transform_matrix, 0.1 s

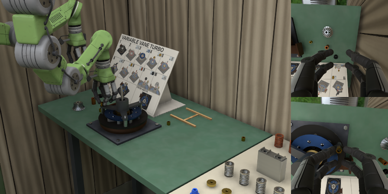R 442 27 100, 0 0 -100, -10 99 1, 18, tips 19 -17 146, 18 17 146, -18 12 144, -18 -12 144. L 480 297 186, 0 0 -100, -2 100 0, 29, tips 19 23 147, 18 -22 147, -18 -23 146, -18 23 147. Base. Camera -370 -1286 773, 56 72 -40, 78 -62 -3
right matrix: -0.995 -0.101 -0.001 0.442 -0.101 0.995 0.005 0.027 0.001 0.005 -1.000 0.100; gripper: 0.018; thumb: 0.019 -0.017 0.146; index: 0.018 0.017 0.146; middle: -0.018 0.012 0.144; ring: -0.018 -0.012 0.144
left matrix: -1.000 -0.017 0.001 0.480 -0.017 1.000 0.000 0.297 -0.001 0.000 -1.000 0.186; gripper: 0.029; thumb: 0.019 0.023 0.147; index: 0.018 -0.022 0.147; middle: -0.018 -0.023 0.146; ring: -0.018 0.023 0.147
base: 0.000 0.000 0.000

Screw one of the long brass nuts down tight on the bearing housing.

right matrix: -0.801 -0.599 0.003 0.439 -0.599 0.801 -0.001 0.036 -0.001 -0.003 -1.000 0.101; gripper: 0.019; index: 0.018 0.018 0.146; middle: -0.018 0.016 0.146; ring: -0.018 -0.016 0.146
left matrix: -1.000 -0.017 0.001 0.480 -0.017 1.000 0.001 0.297 -0.001 0.001 -1.000 0.186; index: 0.018 -0.023 0.147; ring: -0.018 0.023 0.146
